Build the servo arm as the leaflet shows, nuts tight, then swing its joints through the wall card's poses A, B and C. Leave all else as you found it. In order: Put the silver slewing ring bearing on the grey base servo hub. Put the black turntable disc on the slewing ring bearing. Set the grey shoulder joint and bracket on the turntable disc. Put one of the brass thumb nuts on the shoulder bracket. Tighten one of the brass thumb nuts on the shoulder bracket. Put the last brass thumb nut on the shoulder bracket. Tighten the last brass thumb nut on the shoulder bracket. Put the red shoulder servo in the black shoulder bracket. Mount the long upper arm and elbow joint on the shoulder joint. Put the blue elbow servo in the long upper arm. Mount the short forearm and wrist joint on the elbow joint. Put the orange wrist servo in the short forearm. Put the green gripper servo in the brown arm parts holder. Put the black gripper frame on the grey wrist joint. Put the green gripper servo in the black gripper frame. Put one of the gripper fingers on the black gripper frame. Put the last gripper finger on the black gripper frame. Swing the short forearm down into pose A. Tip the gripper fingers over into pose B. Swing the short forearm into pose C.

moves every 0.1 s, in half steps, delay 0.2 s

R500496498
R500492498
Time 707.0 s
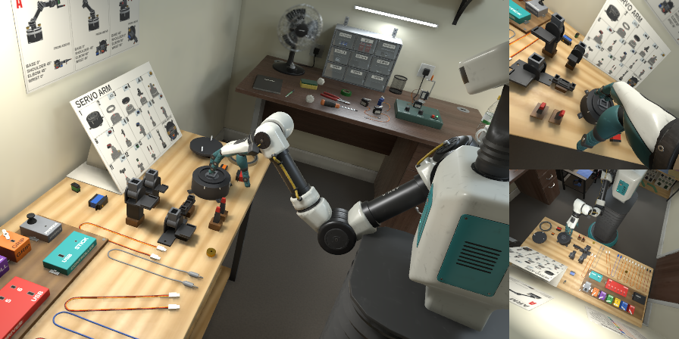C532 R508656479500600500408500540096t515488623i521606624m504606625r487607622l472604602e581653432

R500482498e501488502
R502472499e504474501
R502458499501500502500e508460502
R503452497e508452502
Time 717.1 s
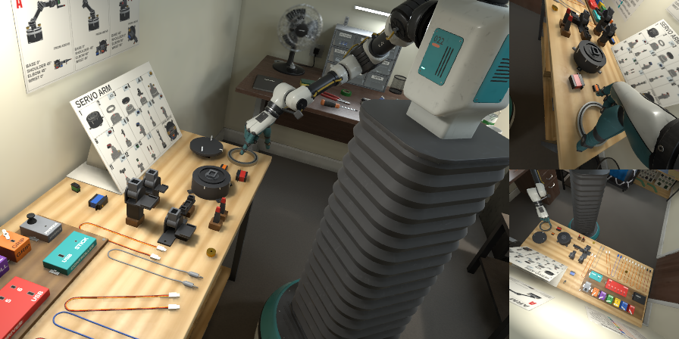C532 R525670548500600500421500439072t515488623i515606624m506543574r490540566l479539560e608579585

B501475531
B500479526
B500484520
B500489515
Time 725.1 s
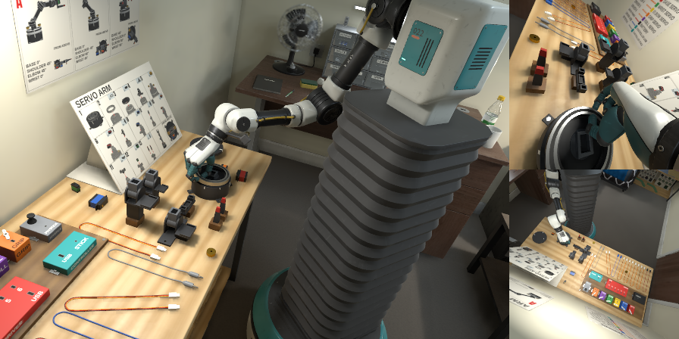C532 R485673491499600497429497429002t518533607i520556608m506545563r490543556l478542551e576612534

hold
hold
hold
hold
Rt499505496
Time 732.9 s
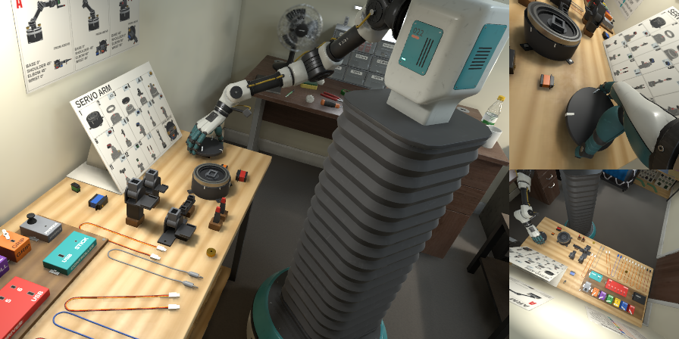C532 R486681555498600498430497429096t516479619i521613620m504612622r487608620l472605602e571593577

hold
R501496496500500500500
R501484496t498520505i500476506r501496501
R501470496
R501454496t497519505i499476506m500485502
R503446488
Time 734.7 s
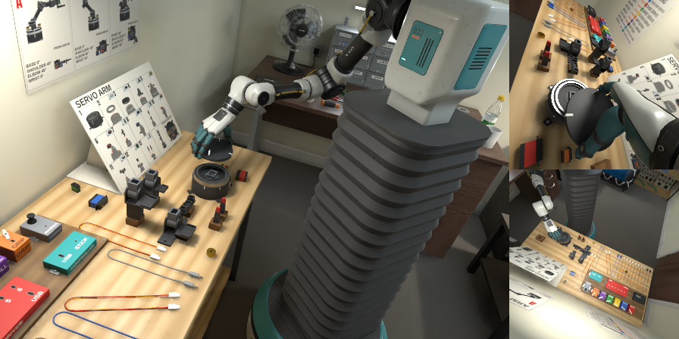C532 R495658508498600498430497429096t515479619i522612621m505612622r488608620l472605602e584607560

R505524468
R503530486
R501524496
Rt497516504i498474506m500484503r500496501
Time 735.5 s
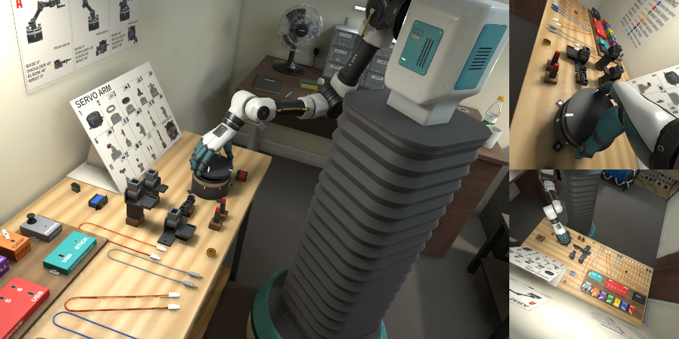C532 R496664500497600498430497429096t515479619i521611621m504611623r487608621l472605602e587612549

R499498498497498495500
R497500497496498493500
R499504498497498495500
R500508498
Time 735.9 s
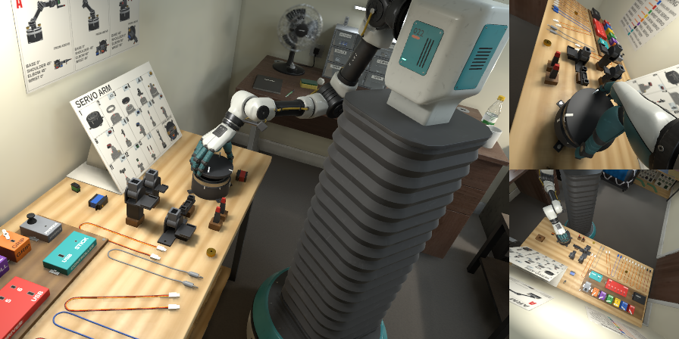C532 R495664500499600496430497429096t515479619i521611621m504611623r487608621l472605602e585611549

R502510499
R502508499
R500508498
R500508498
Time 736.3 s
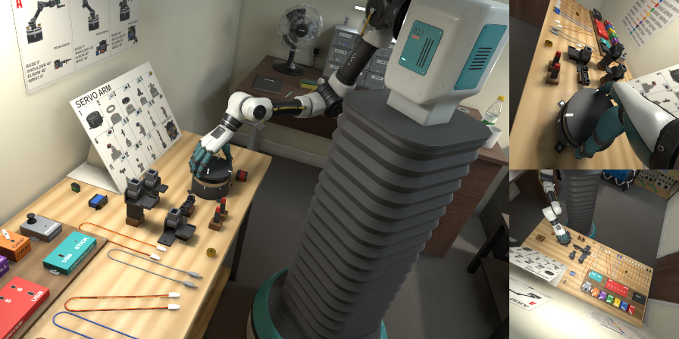C532 R495667500501600495430497428096t515478619i521611621m504611623r487608621l472605602e584611549

R500508498
R500508498
R500508498
R500508498
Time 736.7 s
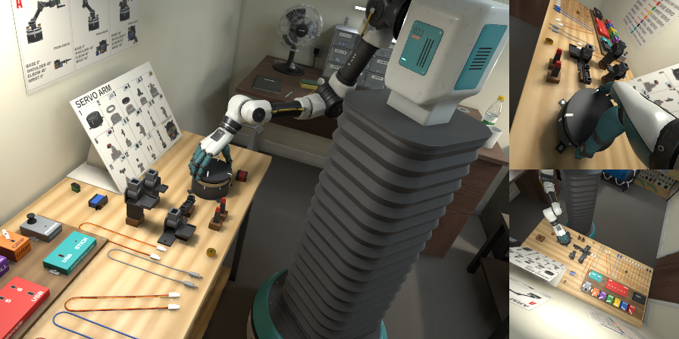C532 R495669500501600495430497428096t515478619i521611621m504611623r487608621l472605602e584612548

R502508499
R502508499
hold
hold
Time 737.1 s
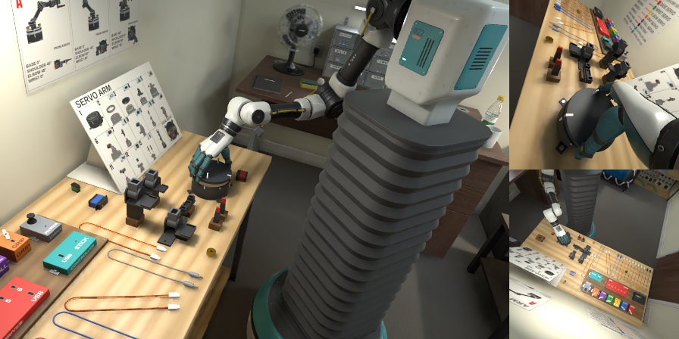C532 R495670500501600495430497428096t516478619i521611621m504611623r487608621l472605602e584612547

R499498498
hold
hold
hold
R500498498
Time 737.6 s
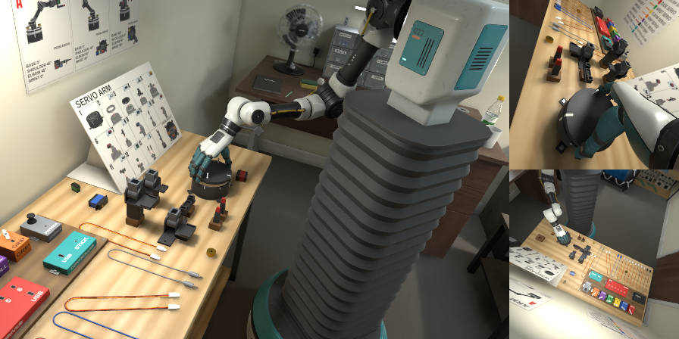C532 R495670500501600495431497428096t516478619i521611621m504611623r487608621l472605602e584612548

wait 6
Rt496518504i499474506m501485502r502497501
hold
Rt499513505i499484505m501491502r501498501
Rt500502500i500497501m500498500r499500500
Rt500498499i500502499m500502499r499502499l500502499
Rt499498498i500504497m500504497r500503498l500504497
Rt500495496i500507494m500509493r500507495l501507495
Rt499490491i500513490m500513490r500515489l499515487
Rt499492492i500509493r500514491
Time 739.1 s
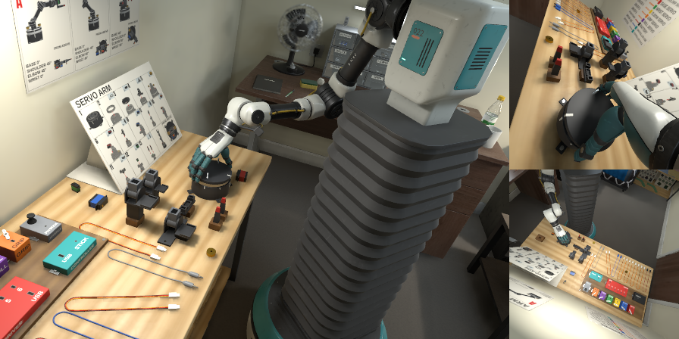C532 R495670500501600495430497428096t516472615i521617616m504618618r487613617l473609599e584612548

Rt499497497i500505497m500505496
Rt500502501l499504496
Rt500502502r500501499
hold
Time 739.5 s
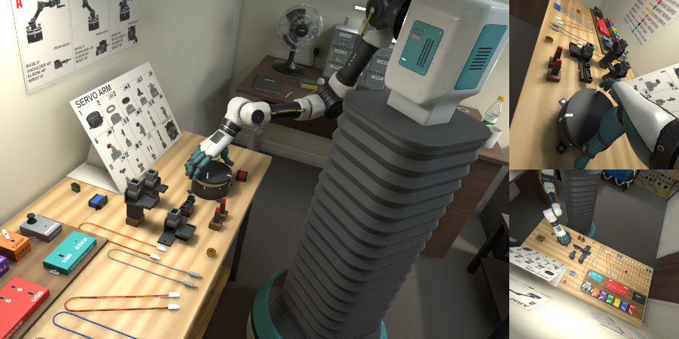C532 R495670500501600495430497428096t515467610i521625611m504626612r487625610l471620590e584612548

hold
R502480499
R502462499
R498446489500496500500
R493438478502490500500
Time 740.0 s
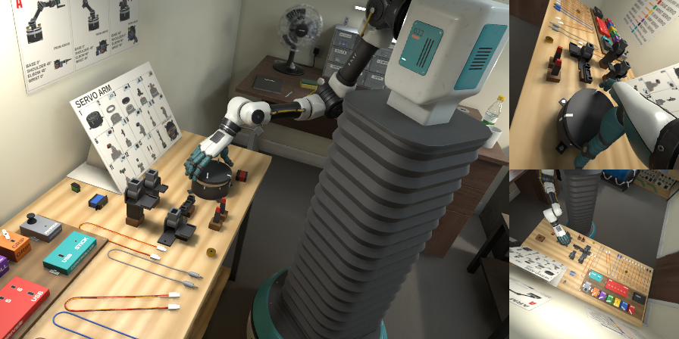C532 R495668500501600495430497428096t515468611i521625611m504626612r487626609l471621588e584611549

R482434457502484500500
R474438436502480500500
R464442417502478500500
R459448406502476500500
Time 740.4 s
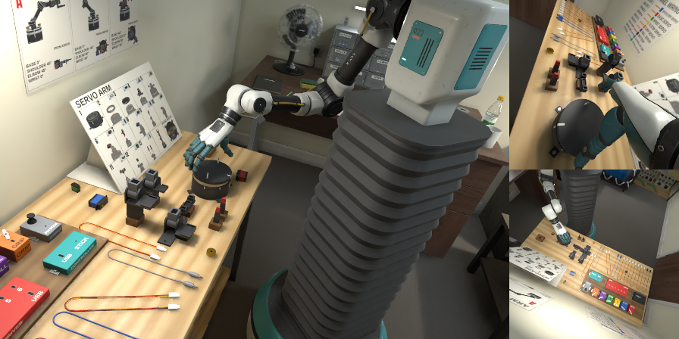C532 R493656494501600496436497423096t515468611i521625611m504626612r487626609l471621588e579611544

R459460396502474500500
R462474390502474500500
R466486385501474502500
R468494385501474502500
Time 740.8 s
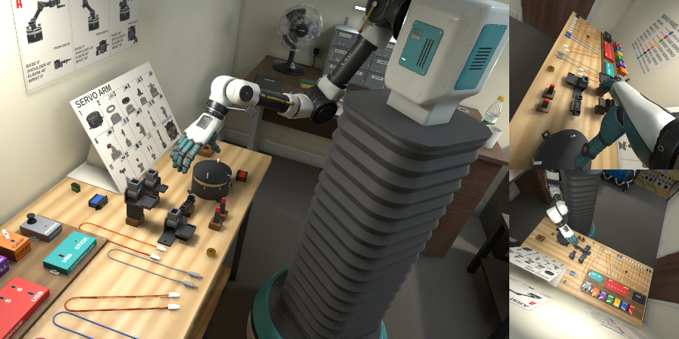C532 R484648475501600498450499413096t515468611i521625611m504626612r487626609l471621588e566609522

R471504397501476502500
R474510410501480502500
R483522432501484502500
R490532455500488502500
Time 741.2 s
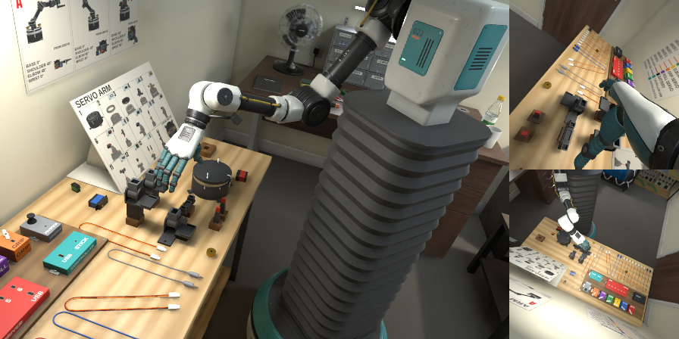C532 R477648454501600499466500406096t515468611i521625611m504626612r487626609l471621588e555600503

R497540479
R500540492500498502500
R502526499
hold
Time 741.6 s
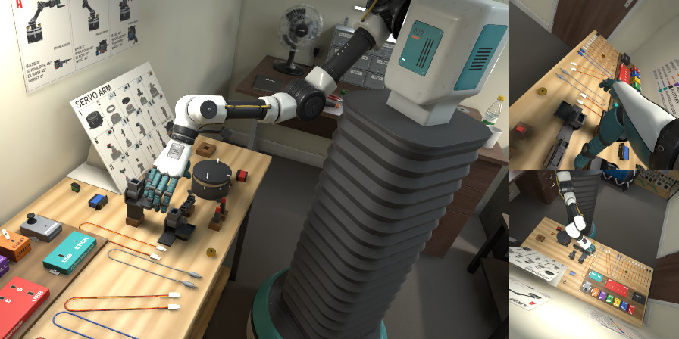C532 R475655446501600500473500404096t515468611i521625611m504626612r487626609l471621588e551594498

R502498500
hold
hold
Rt500501501i500499501
Rt500504504i501495505m500497503r500491504l500499502
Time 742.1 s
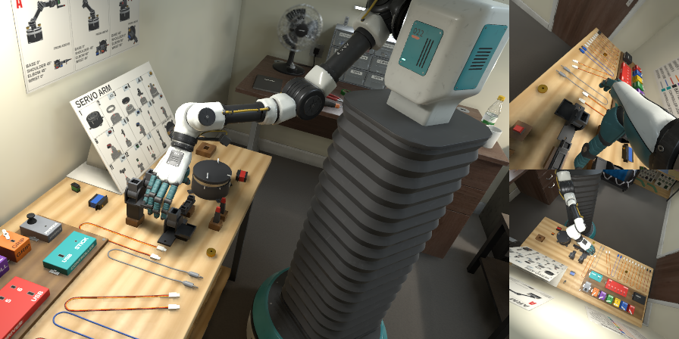C532 R475658445500600500473500404096t515468611i521625611m504626612r487626609l471621588e551594498

Rt503510507i502490508m501491507r500456507l501479514
Rt500516510i502481512m502488510r502423483l505440513
Rt500515508i502488507m502486509r503430459l508424484
Rt501510505i501491504m501488506r505463453l508444460
Rt500505502m500493503r503492474l505477461
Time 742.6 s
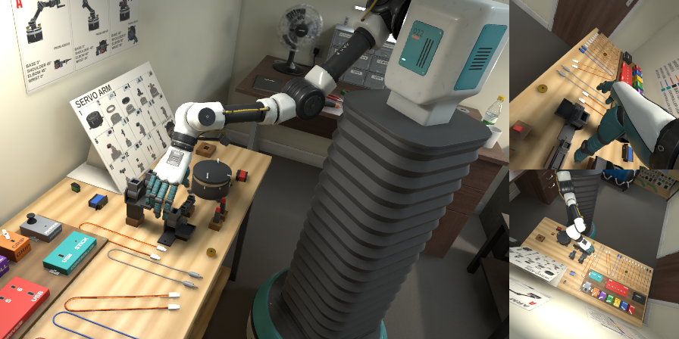C532 R475658446500600500473500404096t516481620i523612622m506616621r485559605l471578605e551594498

Rr500499493l502497483
Ri500503499r500500498
R502498499t499505501i500497500m500494500r499500498l501501496
R502502499i500497500
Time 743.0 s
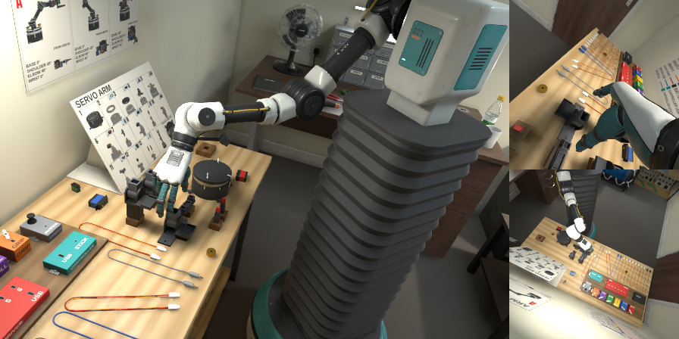C532 R475658446500600500473500404096t516488623i524602625m506607625r491540569l479538563e551594498

R504508499t500513501i500490500m500488500
R504512499t500513500m500487500
R504516499t500512500m500487500
R502520499t500512500i500494499m500488500
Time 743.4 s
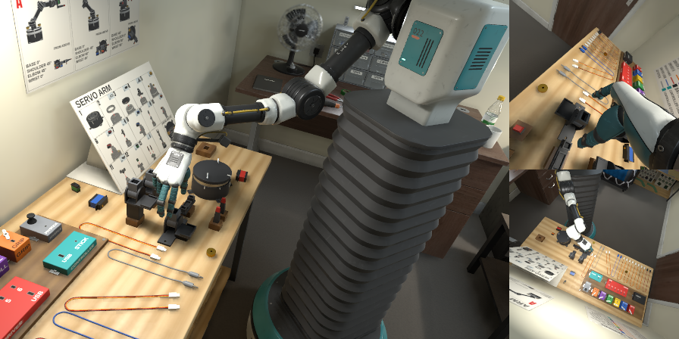C532 R475659445500600500473500404082t515498625i523593627m506597625r490540567l479539559e551594498

R502526499t500512500i500490499m500488500
R502530499t500506500i500489500m500495500
R504524501t500503500i500495500m500495500
R502510500t500503500i500495500
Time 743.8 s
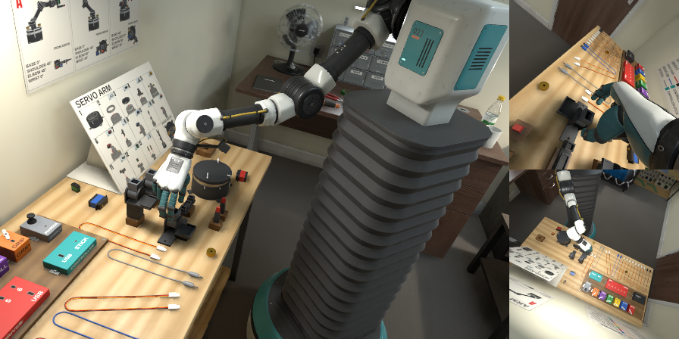C532 R475665445500600500473500404054t515513624i523584625m506581625r490540567l479539559e549592497

Rt500507500i500497500m500496500r500500499
Rt500502500m500499500
Rt500504500i500495500m500495500
Rt500504500i500495500
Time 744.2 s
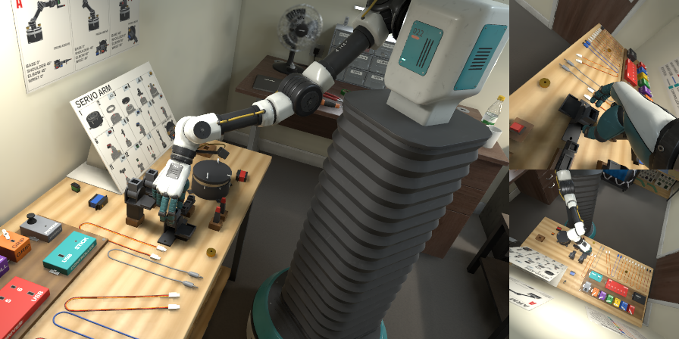C532 R475667445500600500473500404044t515518624i523578625m506577625r490540566l479539559e548591496

Ri500495500m500495500
Rt500504500i500495500m500495500
Rt500504500i500495500m500495500
Rt500504500i500495500m500495500
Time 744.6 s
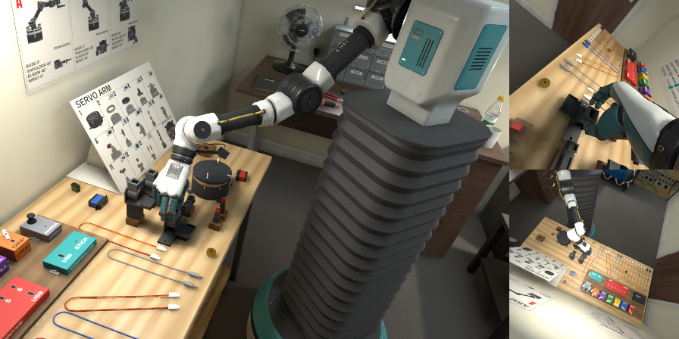C532 R475667445500600500473500404034t515522624i523572625m506571625r490540566l479539559e548591496

Rt500504500i500495500m500495500
Rt500505500i500495500m500495500
Rt500505500i500495500m500495500
Rt500502500i500499500m500499500
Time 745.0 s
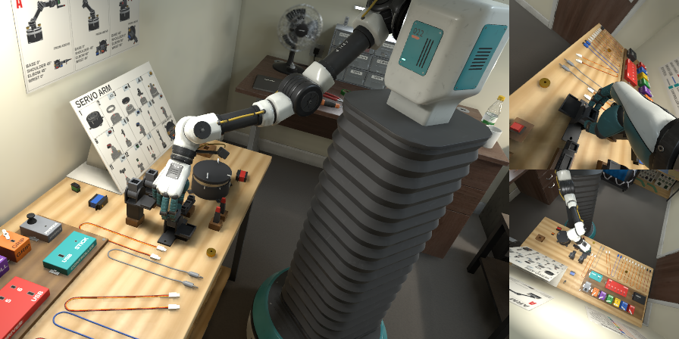C532 R475667445500600500473500404025t515526625i524566625m506566625r490540566l479539559e548591496

Rt501514496i499494498m500494497r500500499l500500499
Rt502526491i498488496m500489495r500500497l500500497
Rt503533486i498484494m499485493
Rt503531487r500500497l501500497
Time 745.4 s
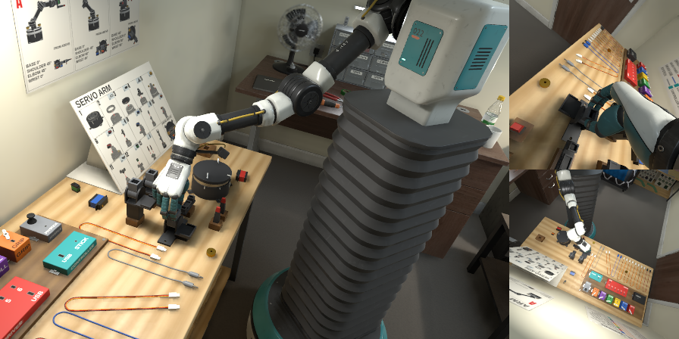C532 R475667445500600500473500404021t515528624i523564625m506564625r490540565l479539558e548591496

Rt503531487i498483494m499484493r500500497
Rl501501498
Rr500500497l500500498
hold
Rr500501497l500500498
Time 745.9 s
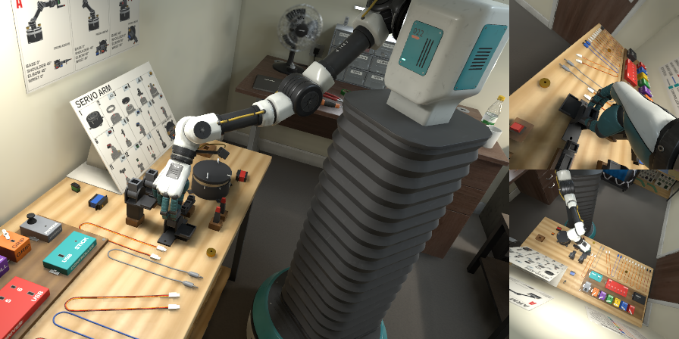C532 R475667445500600500473500404020t515529624i524564625m506564625r490540560l479540554e548591496

R502494499
R497484497
R489470493r500501499l500501499
R485460492
R485456492
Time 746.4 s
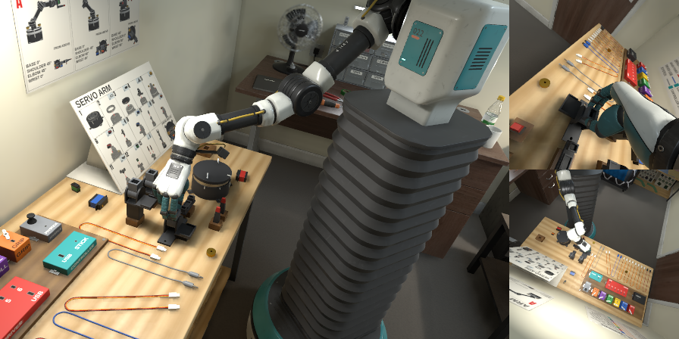C532 R474666445500600500473500404020t515529624i524564625m506564625r490541558l479540552e547591496

R490444500r499501499l500501499
R496432507
R510422525
R521416542
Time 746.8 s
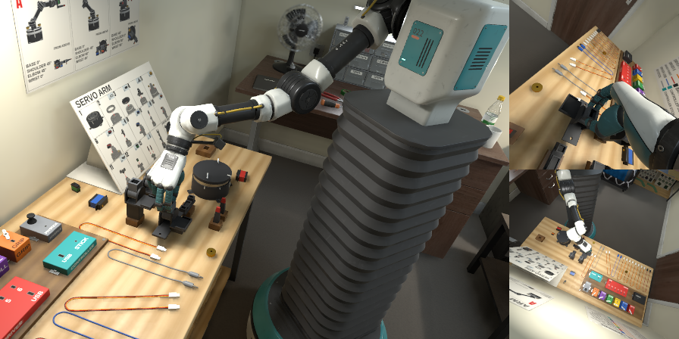C532 R471655445500600500473500404020t515529624i524564625m506564625r490542556l478542551e548591497

R532422563
R537432579
R540450590
R541462596
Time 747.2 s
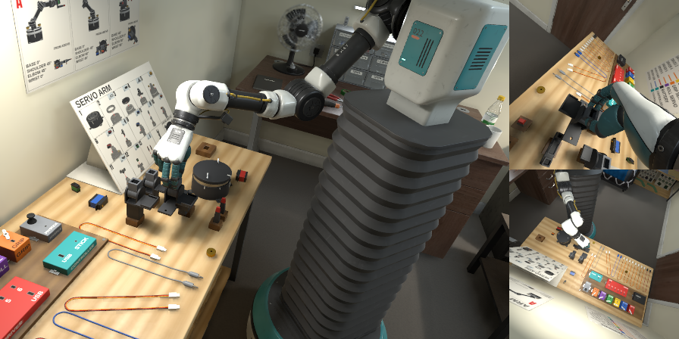C532 R476640456499600500473499404020t515529624i524564625m506564625r489542556l478542551e554600507

R544474601
R543480603
R543488605
R541494602
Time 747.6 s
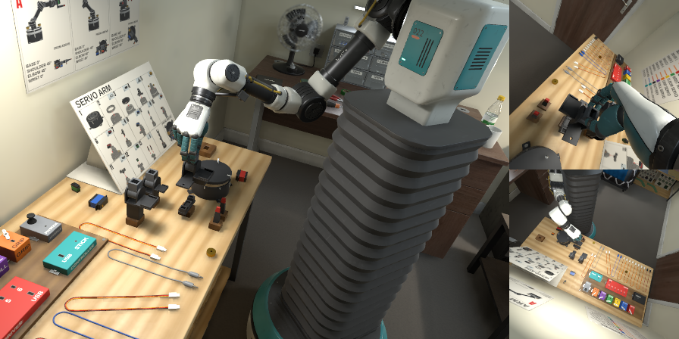C532 R484635473499600500473500404020t515529624i524564625m506564625r489542556l478542551e560606527

R538500591
R533504578
R527514558
R521524542498500500500
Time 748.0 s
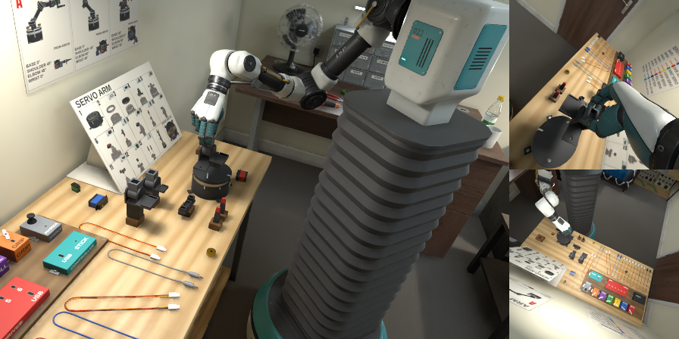C532 R492634493499600500473500404020t515529624i524564625m506564625r489542556l478542551e565604554

R511530521
R504532509
R502522499
hold
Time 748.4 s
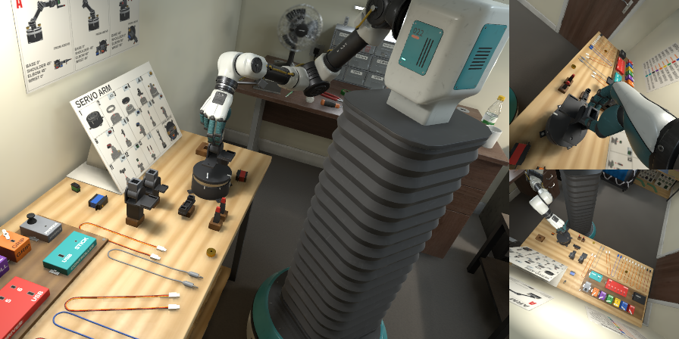C532 R495639501500600499473499404020t515529624i524564625m506564625r489542556l478542551e569601562

R500498498
hold
hold
R500498498
R500504498
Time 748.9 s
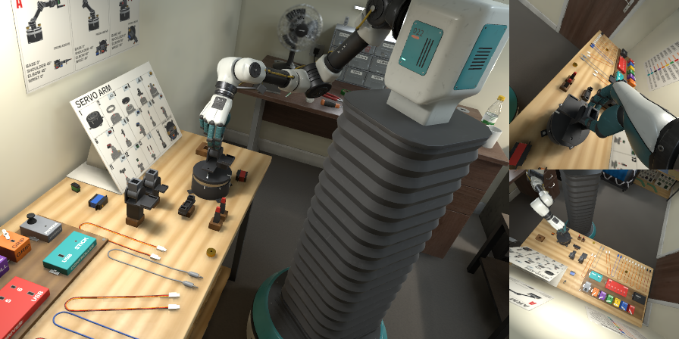C532 R495642501500600499473499404020t515529624i524564625m506564625r489542556l478542551e569602562

R500508498500502498500
R502508500
R502508500
R502508499
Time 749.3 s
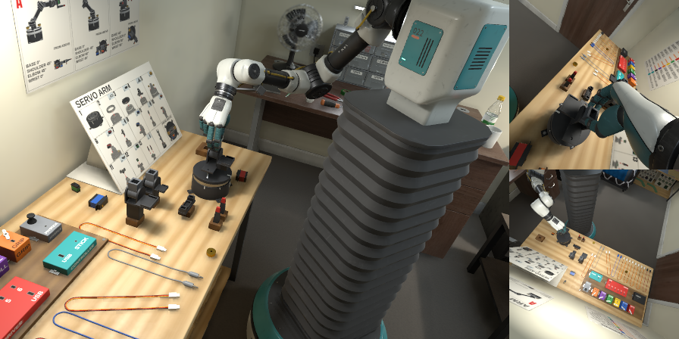C532 R495644501501600499472499404020t515529624i524564625m506564625r489542556l478542551e569602561

R500508498
R500508498
R500508498
R502508499t504531488i497483494m499483493r500501499
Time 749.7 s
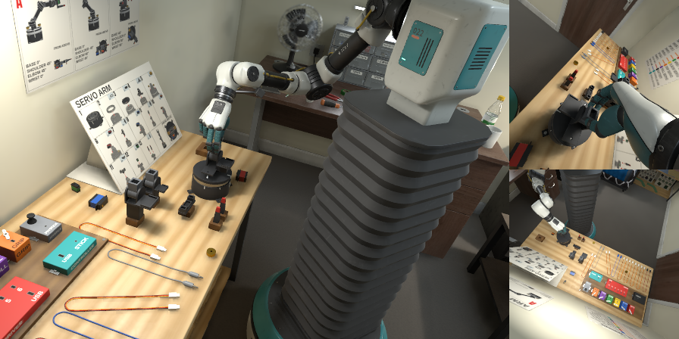C532 R495646501501600499473499404020t515529624i524564625m506564625r489542556l478542551e570603560

R502506499
R502508499
R500508498
R500508498
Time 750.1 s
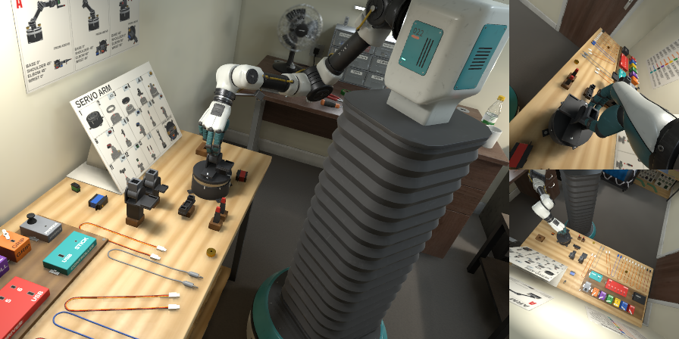C532 R495648501501600499472499404020t515529624i523564625m506564625r490543556l478542551e571604559

R500508498
R502508499
R502508500
hold
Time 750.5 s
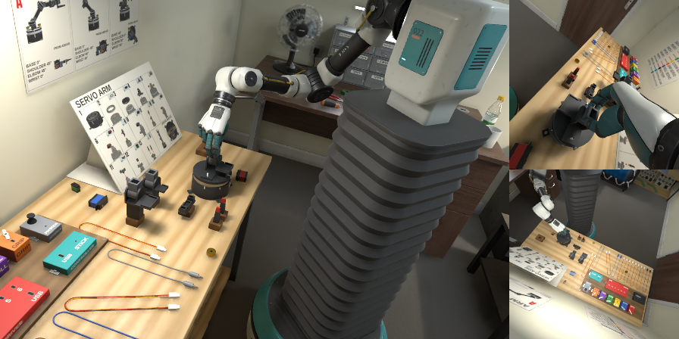C532 R495649501500600499473499404020t515529624i523564625m506564625r490543556l478542551e571604558

hold
R500498498500500500500
hold
hold
hold
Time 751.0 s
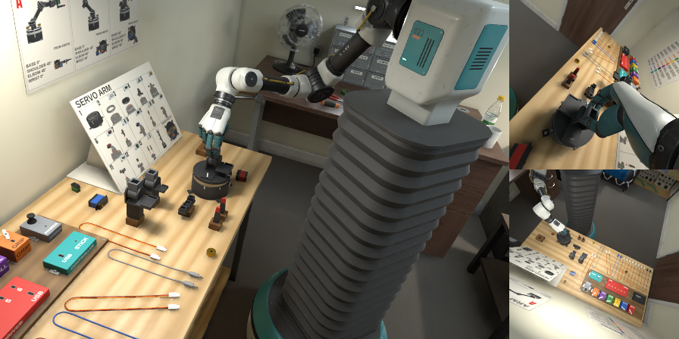C532 R495649501500600499473499404020t516529624i523564625m506564625r490543556l478542551e571604558

R500496498
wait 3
R500498498t502523492i499488496m499489495
Rt501507498i500496499m500496499
Rt500499500i500501500m500501500
Rt500497500i499504500m500503500
Rt500495500i499505500m500505500r500500501
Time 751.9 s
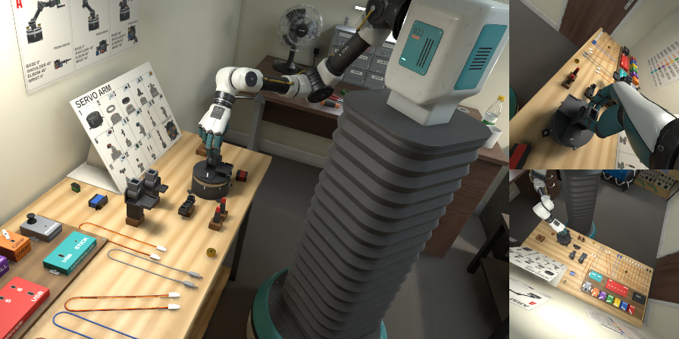C532 R495649501500600498473499404023t516527624i524564625m506564626r490543556l478542551e571604558

Rt500487500i500514500m500514500r500499502l500499501
Rt500490500i501510500m500511500r500498506l501498505
Rt500494500r500499504l500498504
Rt499500500m500501500r500497504l501499506
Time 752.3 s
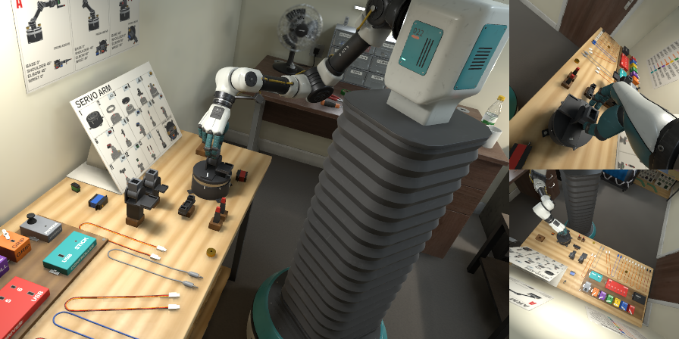C532 R495649501500600499473499404047t516516625i523577625m506577625r490541560l478540554e571604558

Rr500498504
Rl501500504
hold
Rr500501501
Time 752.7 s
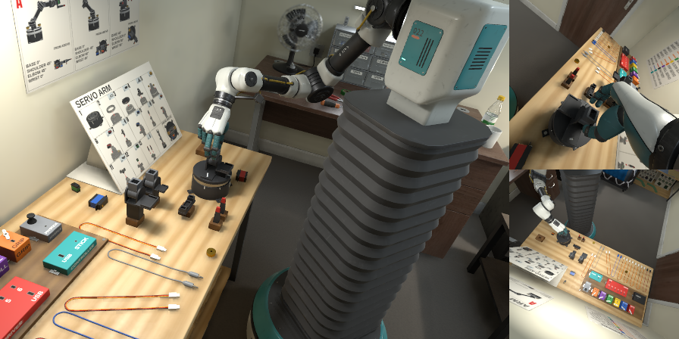C532 R495649501500600498473499404046t515516625i524577625m506577626r490540565l479539559e571604558

Rr500501501
Rr500501501
hold
R502486499r500500501
R502470500502500500500
R499456498502504500500
R494450492500512500500
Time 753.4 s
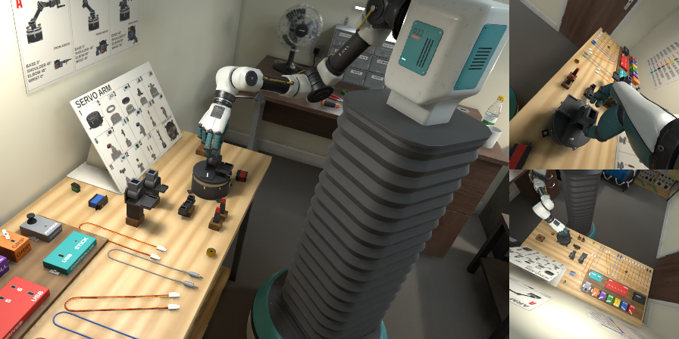C532 R495647501500600499473499404046t515516625i524577625m506577626r490540566l479540560e571604559

R489456487500518500500
R485466486500518500500
R489478487500512500500
R496488493500506500500
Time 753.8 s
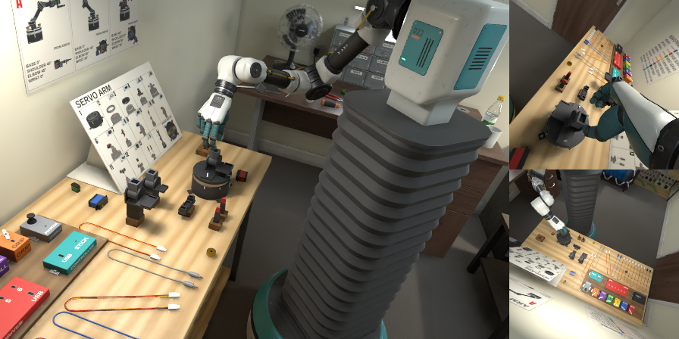C532 R493639499500600499463499407046t515516625i524577625m506577626r490540566l479540560e569603559

hold
hold
hold
Rt500496500i499505501m500494497
R500498498t500487501i496515501m499481486
